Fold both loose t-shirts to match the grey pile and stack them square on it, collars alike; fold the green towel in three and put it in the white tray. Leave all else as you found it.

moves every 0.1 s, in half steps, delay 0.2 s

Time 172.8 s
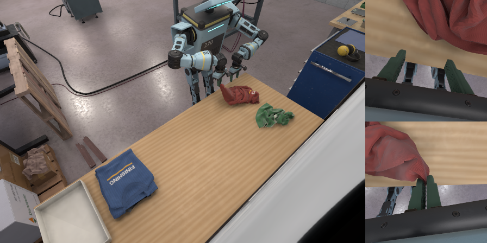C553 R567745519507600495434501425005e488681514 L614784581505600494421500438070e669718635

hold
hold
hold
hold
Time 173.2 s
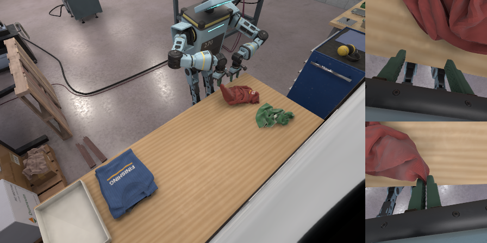C553 R567746519507600495434501425005e488681514 L614784581505600494421500438070e669718635

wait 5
R500510481 L515478493e508478502
R498520463 L527454487501498502500
R497524454 L534444483
R497524454 L535448488503500501500
R498522456 L535446488503500501500
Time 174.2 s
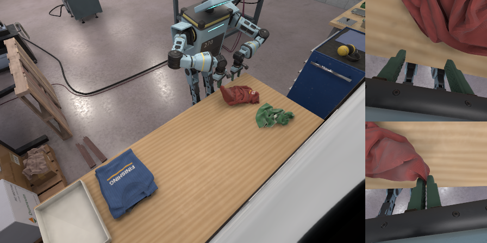C553 R567747515507600495434501425005e487682514 L617779580505600494421500438070e670714635

R498522459 L534446486502500503500
R498522456498502501500 L534446486502500503500
R498522456 L534448486
R498524456 L534446486503500501500
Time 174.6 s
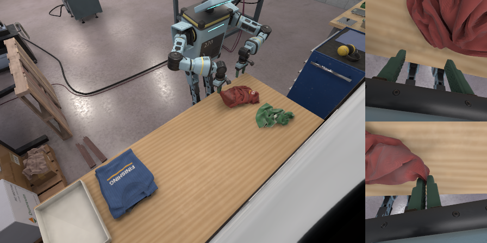C553 R566753505507600495434501425005e487685514 L624768577504600495422500438070e673707637

R498524456 L534446486e507464503
R498522456 L534446486504500502500e507462503
R498522459 L535448488
R498524459 L534448486
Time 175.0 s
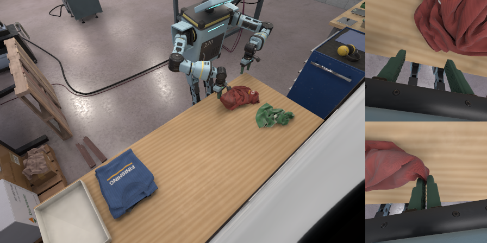C553 R566758496506600494433500425005e489687514 L631756573502600497422500438070e675700638

R498522456 L534446486501498502500
R498522456 L532446487504498502500
R498520459 L530450488
R499514477 L518470491
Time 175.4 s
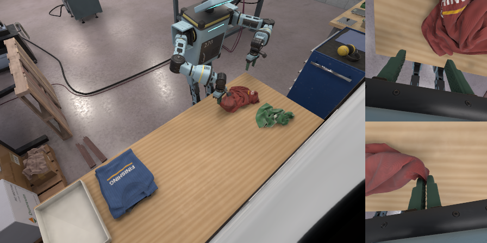C553 R565763487506600494434500425005e491690513 L638745570501600498422500438070e676694639

R499504491 L508490497
hold
hold
hold
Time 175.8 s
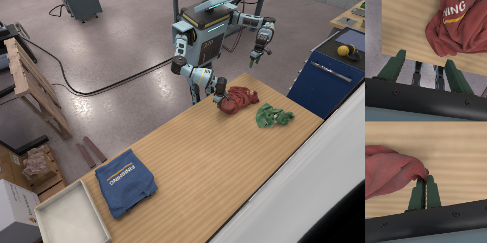C553 R565766481506600494433500425005e493692513 L643738569500600500422500438070e676691638

R500500500 B500499500
B500497500
B500494500
B501490500
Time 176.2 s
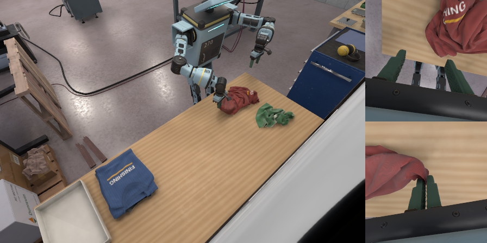C553 R565766481506600494433499425005e493692513 L643738569501600500422500437070e676691638

B501486500
B501483500
B501481500
B501478500
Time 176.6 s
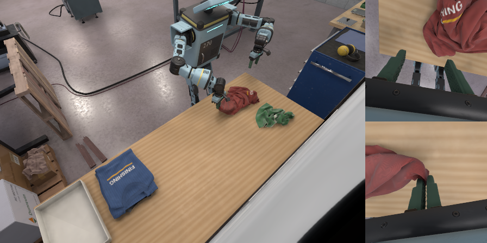C553 R562765479506600494433499425005e490692510 L640738566501600500422500437070e673691636

B501475500
B501472500
B501470500
B502468500
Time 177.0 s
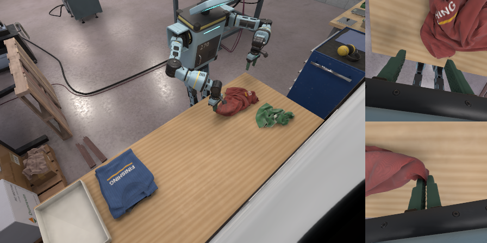C553 R555765473506600494433499425005e483692504 L633738560500600500422500437070e666691630

B502466500
B502464500
B502463500
B502462500
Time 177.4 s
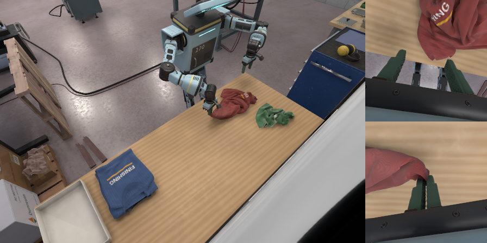C553 R544765463506600494433499425005e472692495 L622738551501600500422500437070e655691620

B502461500
B502461500
B502460501
B502461501
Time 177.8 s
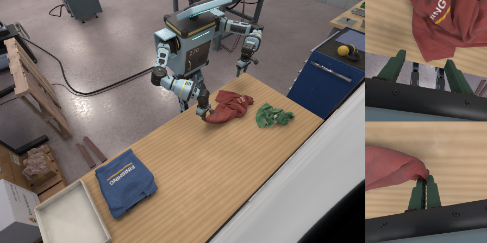C553 R532766452506600494433500425005e460692484 L610738540501600500422500437070e643691610

B502461500
B502461500
B502462500
B502463500
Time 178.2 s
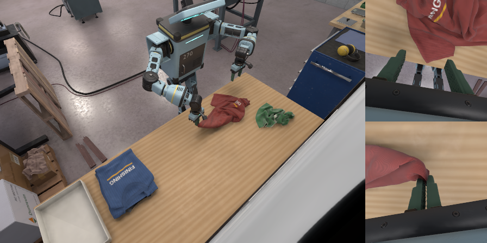C553 R520766441506600494434500425005e447692473 L597738529501600500422500437070e630691599

B502465500
B502467500
B501468500
B501470500
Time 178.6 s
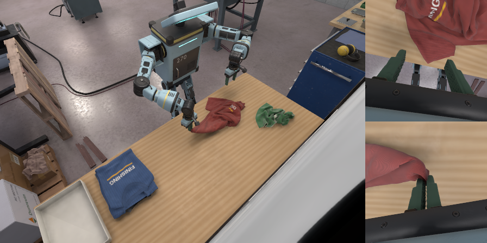C553 R507766430506600494434500425005e435692462 L585738518501600500422500437070e618691588

B501473500
B502475500
B501478500
B501481500
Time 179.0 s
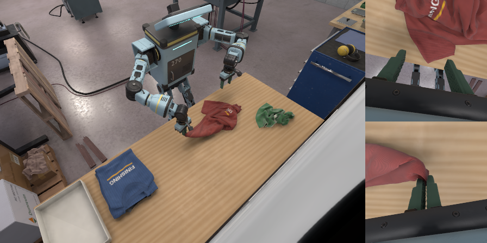C553 R498766422506600494434500425005e426692454 L575738510501600500422500437070e609691579

B501484500
B501487500
B500491500
B500494500
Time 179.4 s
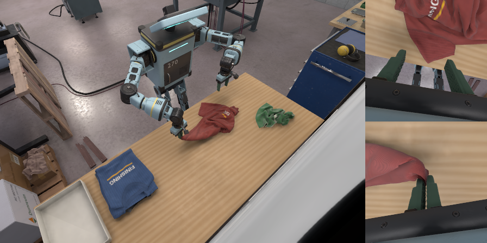C553 R491766416506600494434500425005e419692448 L569738504501600500422500437070e602691574

hold
hold
hold
hold
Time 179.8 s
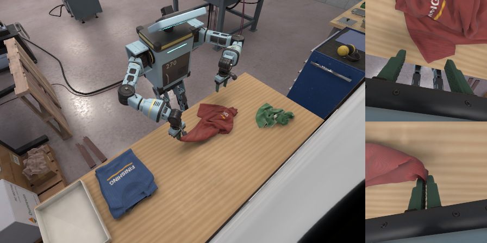C553 R489766414506600494434500425005e417692446 L567738502501600500422500437070e600691572

hold
hold
hold
hold
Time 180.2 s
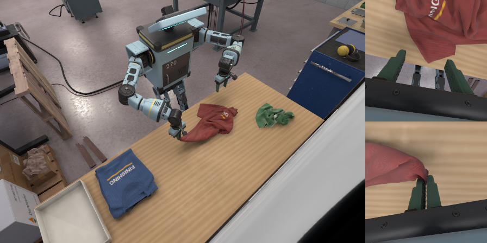C553 R489766415506600494434499425005e417692446 L567738502501600500422500437070e600691572

R515466509494500494500 L510500515497508499500
R530432517490500488500 L519500530496516498500
R536412522488500484500 L525500539493520497500
R536416522488500484500 L525500539493522497500
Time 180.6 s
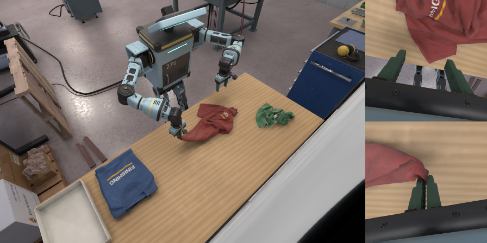C553 R492761415509599491434499425005e417691446 L568738504501600499420500440070e601691573

R534420521488502484500 L522500535494520499500
R534420521488502484500 L521500534494520499500
R536418520486500485500 L522502535495520496500
R536416520486500485500e502466503 L524500537495520496500
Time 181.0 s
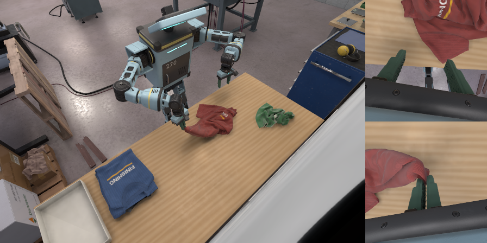C553 R499743420520596481433500426005e413685447 L574738512502600493412499453070e605691584

R536416522488500484500e505464504 L524500537494520499500
R536416522488500484500 L524500537494520499500
R536418522489500486500 L522500535493520497500
R534418521489500486500 L522500535493520497500
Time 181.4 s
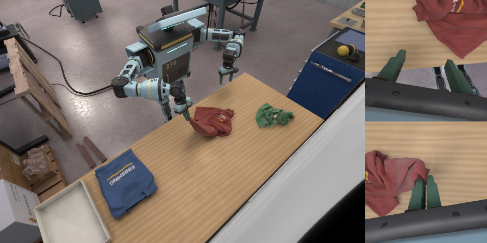C553 R507725425531591472433500425005e413678448 L579738520503599489405499467070e607692595

R534416521488500484500 L522500535495520496500
R534416521486500485500 L521500534496520498500
R533418519486500485500 L513500525494516499500
R532418517488500484500 L504500514493512500500
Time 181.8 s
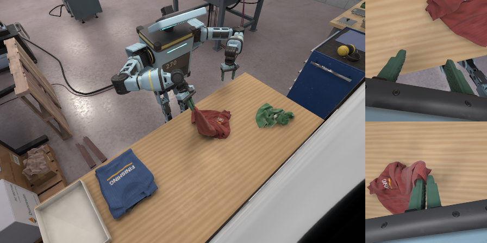C553 R515707429541584464434500425005e416672448 L584738527503599484402500482070e608692607

R530418517489500486500e515464509 L503500508493510500500
R528418515489502486500e518462510 L502500506491510501500
R530418517489502486500e518466510 L500500507491510501500
R530420517487500487500e521470510 L500502507493510500500
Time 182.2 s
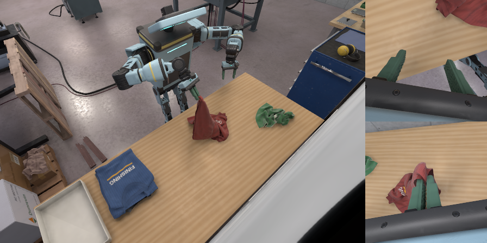C553 R521689433549576457434500425005e419665450 L585738530501598478400500492070e608693615

R530414517486500485500e520466513 L502498506493510500500
R530420517488500484500 L500502507493510500500
R530420517489500486500 L500502507493510500500
R530416517489500486500 L503498508493510500500
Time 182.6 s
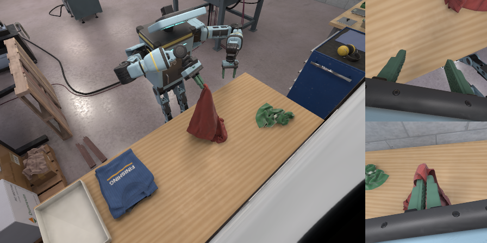C553 R528671437556566450433500425005e424658452 L585738532499596473400499499070e607693620

R531416518486500485500 L501500509491510501500
R530418517486500485500 L501500509491510501500
R528416518489500486500 L500500507493510500500
R528416518489500486500 L502500506493510500500
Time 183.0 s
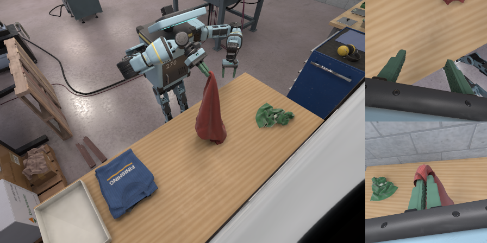C553 R535654440562555444434500425005e429652455 L585738533497594467400499507070e606693626

R530418517488500484500 L500500507493510500500
R528418518488500484500 L500500507491510501500
R528418518487502487500 L500500507491510501500
R526422519487502487500e525466529 L503500508493510500500
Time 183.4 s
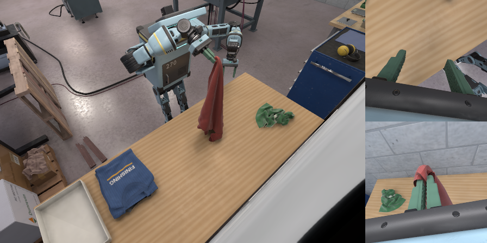C553 R541636444568543440434500425005e435645459 L586738535494592462401500515070e605693631

R517452513492500491500e512478519
R505482504
hold
L499498498
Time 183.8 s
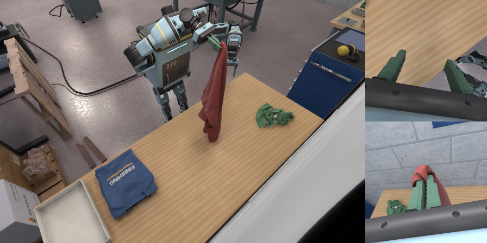C553 R545623447570534437433500425005e440639464 L586738536492591459402500520070e604693635

R500500500
hold
hold
hold
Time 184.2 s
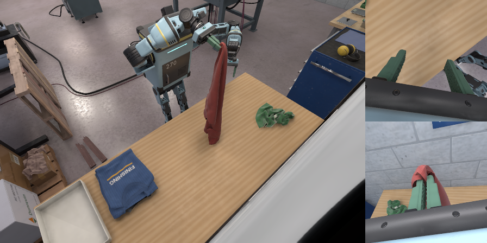C553 R545623446570534437434500425005e440639464 L586738536492591459402500520070e604693635

hold
hold
hold
hold
